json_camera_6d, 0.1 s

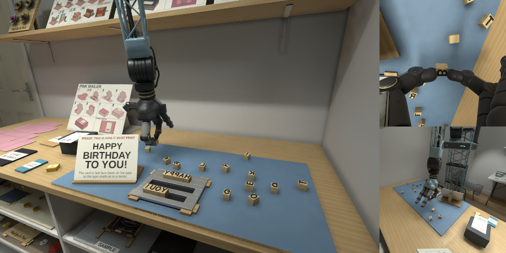R -140 52 778, 7 88 46, 23 -47 85, 17, tips 0 -22 157, 30 114 166, 0 18 160, -30 117 164. Camera 374, -3 -95 -31
{"arm": {"position": [-0.140, 0.052, 0.778], "rotation": [-0.970, -0.050, 0.239, 0.234, -0.467, 0.853], "gripper": 0.017, "thumb": [0.000, -0.022, 0.157], "index": [0.030, 0.114, 0.166], "middle": [0.000, 0.018, 0.160], "ring": [-0.030, 0.117, 0.164]}}

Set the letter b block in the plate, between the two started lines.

{"arm": {"position": [-0.102, 0.067, 0.729], "rotation": [-0.963, -0.052, 0.264, 0.258, -0.465, 0.847], "gripper": 0.013, "thumb": [0.000, -0.021, 0.157], "index": [0.030, 0.114, 0.165], "middle": [0.000, 0.016, 0.159], "ring": [-0.030, 0.119, 0.163]}}
